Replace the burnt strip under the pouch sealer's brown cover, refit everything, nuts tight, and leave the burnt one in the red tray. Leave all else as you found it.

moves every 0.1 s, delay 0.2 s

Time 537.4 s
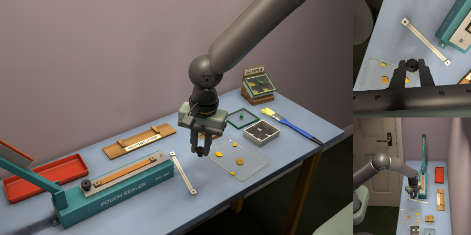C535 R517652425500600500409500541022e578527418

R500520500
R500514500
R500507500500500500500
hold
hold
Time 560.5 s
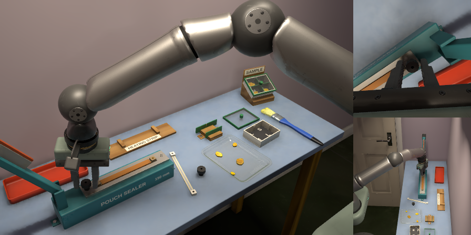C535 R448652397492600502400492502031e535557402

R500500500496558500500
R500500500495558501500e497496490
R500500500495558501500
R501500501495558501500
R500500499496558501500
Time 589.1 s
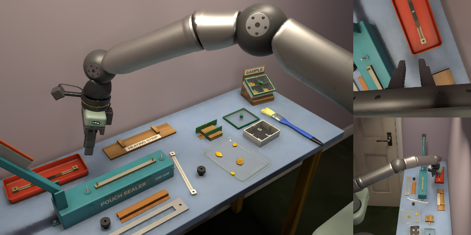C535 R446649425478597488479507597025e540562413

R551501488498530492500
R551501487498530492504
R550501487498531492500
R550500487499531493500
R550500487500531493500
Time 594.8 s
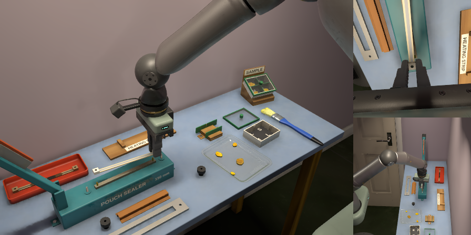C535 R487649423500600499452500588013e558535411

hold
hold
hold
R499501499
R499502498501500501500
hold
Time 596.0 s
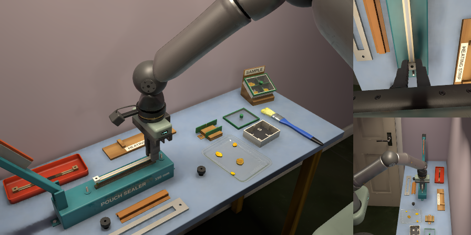C535 R485653423499600501443498582013e556538412

hold
R500503500
R500506500
R500507500
R500506500
hold
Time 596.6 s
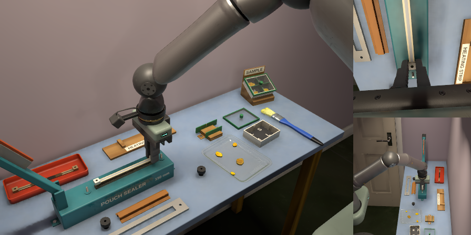C535 R485654423499600501443498582013e555539413

hold
R500501500500500500513
hold
hold
hold
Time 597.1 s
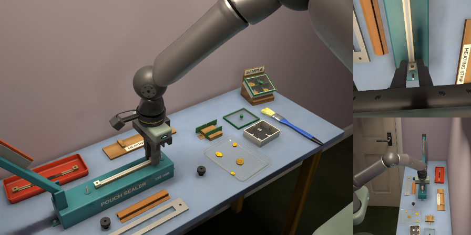C535 R485656423499600501443498582026e555540413

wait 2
R500490499
R499481495500500500503
R497480481
R495486466500500499504
R494495456499500499500
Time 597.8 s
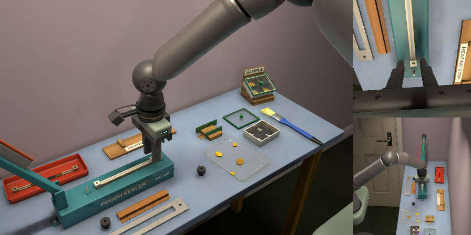C535 R485652423499600501443498582029e556538412

R494506453
R494520462
R496530475
R498529488499501500500
R500521495
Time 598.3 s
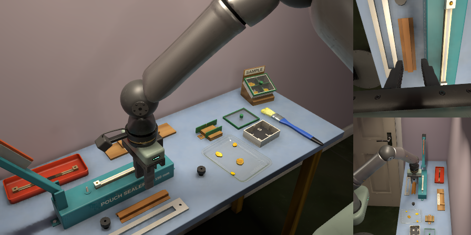C535 R481654400500600501443499582033e550535402

R500512500500500500500
hold
hold
hold
R499507499500500500497
R498515499
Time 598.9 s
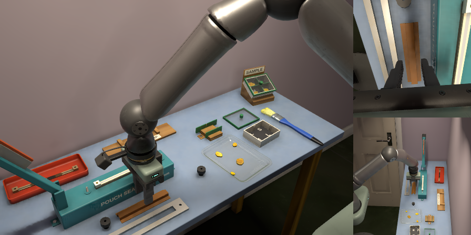C535 R481662398500600500443500582033e545540402

R498517499
R500514500
R501509500
hold
hold
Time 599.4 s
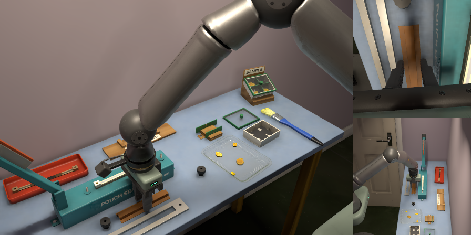C535 R480669398500600500443500582030e543544402

R500500500500500500497
hold
R500500500500500500497
hold
R500500500500500500497
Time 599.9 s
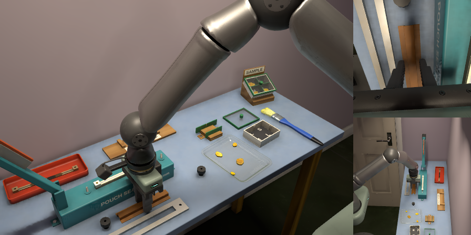C535 R480669398500600500443500582027e542545402

hold
R500500500500500500497
hold
R500500500500500500497
hold
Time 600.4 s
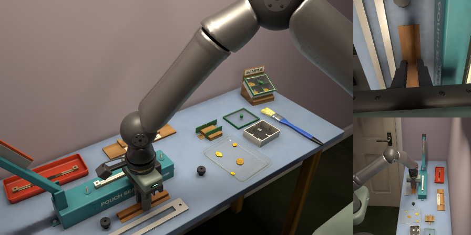C535 R480669398500600500443500582018e542545402

R500500500500500500497
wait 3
R500490500e505496504
R500479500e509489503
R500467501
R498459501
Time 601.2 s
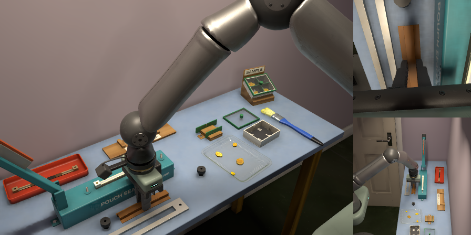C535 R480669398500600500443500582015e543544403

R493457510
R485462519
R479478527
R476494531
R482506525
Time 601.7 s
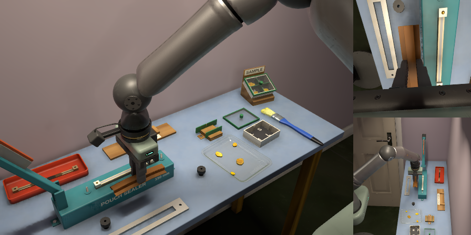C535 R477647402500600500443500582015e550535403

R490510513
R496508505
hold
hold
hold
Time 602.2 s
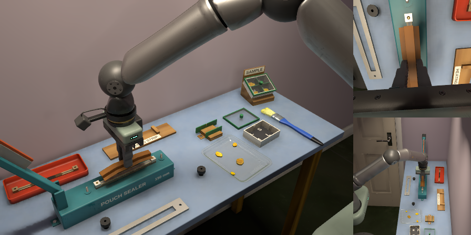C535 R469648412500600500443500582015e547543407

R500505500
R500511500
R500514500
R500513500
R500513500
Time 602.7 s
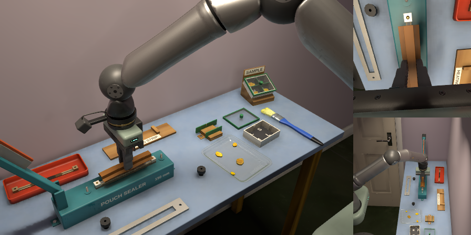C535 R469651413500600500443500582015e546544407

R500512500
hold
R500502500
hold
hold
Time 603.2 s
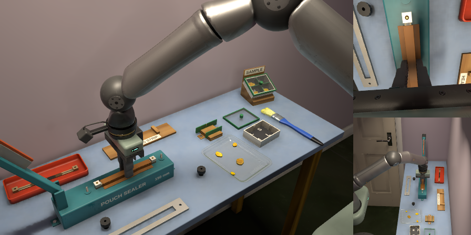C535 R469657413500600500443500582015e544547407

R500501500500500500513
hold
hold
hold
hold
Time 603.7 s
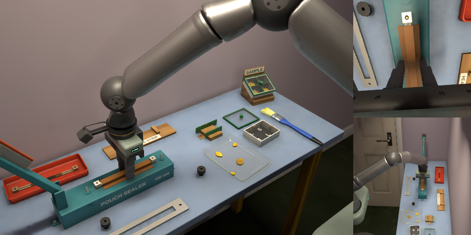C535 R469657413500600500443500582028e544547407

hold
R500491500
R501483498500500500507
R508479489
R515480480500500500513
R522487470
R526496464500500500511
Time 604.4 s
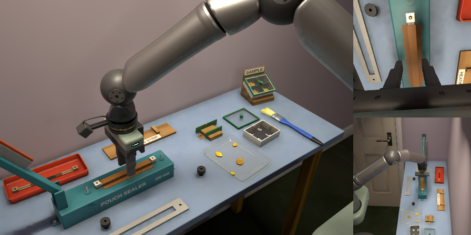C535 R471651410500600500443500582035e546543406

R527504462
R526509464499500499504
R520519472
R512527483500500500500
R506526492e490511500
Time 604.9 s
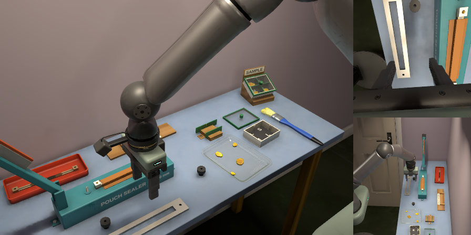C535 R484650392500600500443500582062e551531398

R502519497
R501510500
hold
R500500500
hold
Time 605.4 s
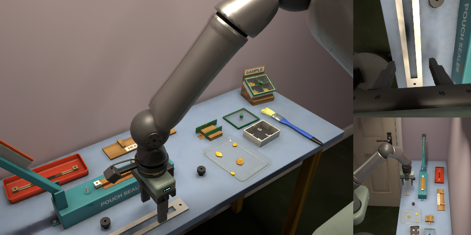C535 R487661387500600500443500582062e547535397

R500501500500500500497
R499505499
R498511498
R497515498500500500497
R497516499
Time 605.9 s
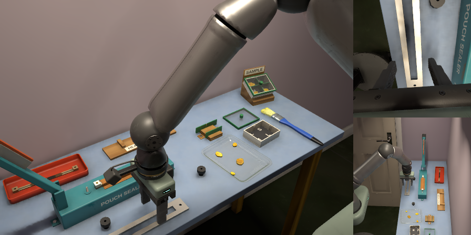C535 R487662386500600500443500582059e546535397

R498515499
R499512500
R500506500
hold
hold
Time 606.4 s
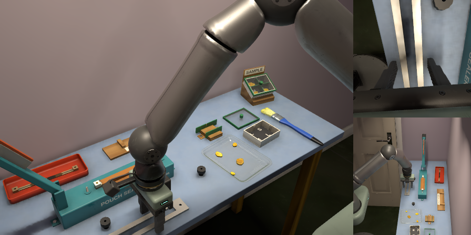C535 R486670386500600500443500582056e542541397

R500500500500500500473
hold
hold
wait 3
R500492500
R500481500
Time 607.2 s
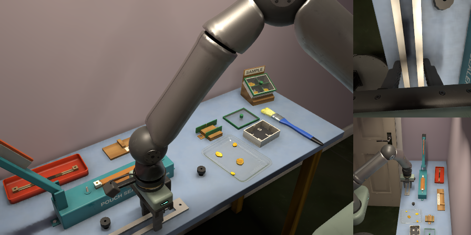C535 R486670386500600500443500582040e542541397

R499468502
R497461507
R492462517
R487468530
R483480539
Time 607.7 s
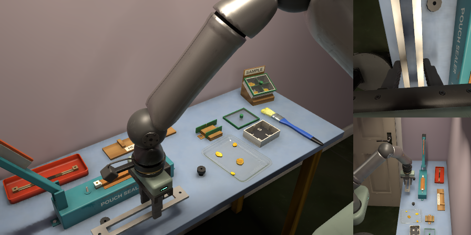C535 R486660387500600500443500582040e548534397

R481492544
R482499543
R484501539
R488505526
R494510513
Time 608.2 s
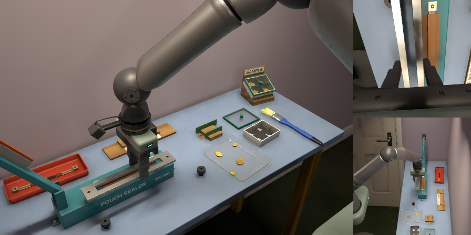C535 R477648408500600500443501582040e551537405

R498507505
hold
R500500500
hold
hold
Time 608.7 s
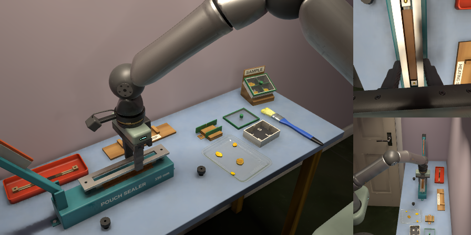C535 R474651416500600500443500582040e549542409

R500501499499500499500
R500501499498500499500
R500501500
hold
hold
R500503500
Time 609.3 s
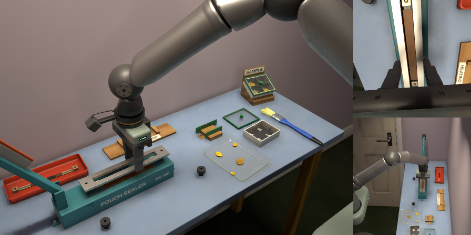C535 R474652416501600498443502582040e548543409

R500506500
R500507500
R500507500
R500508500
R500507500
R500504500
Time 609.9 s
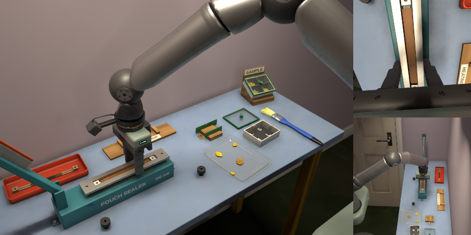C535 R474655416501600498443502582040e547545410

hold
hold
R500501500500500500516
hold
hold
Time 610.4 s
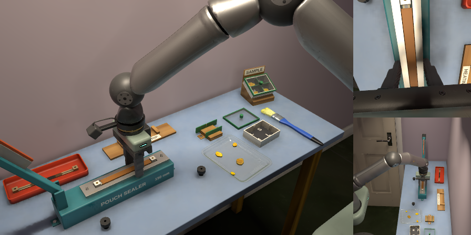C535 R474657416501600499443502582043e547546410

hold
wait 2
R500490500
R502481501500499500500
R511475503500496500500
R522475505500493500496e524477506
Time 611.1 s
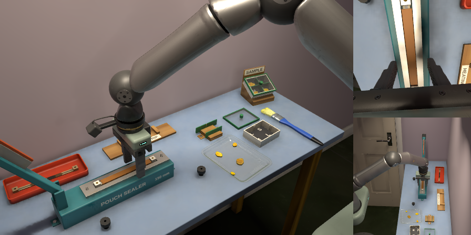C535 R474654416501600499443502582056e547545410

R536483508500488500500
R547494512500484500497
R551500512500483500500
R551501512500483501500
R550504512500484500500
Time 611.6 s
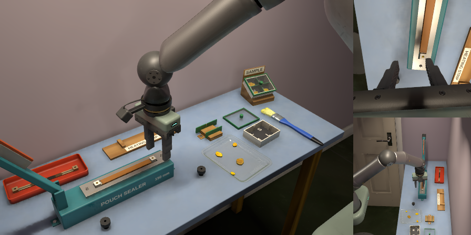C535 R492646420501600499427501569049e561533413

R547509511500485500497
R535521508500488500500
R523530506500492500500
R512529503500496499500
R505522500
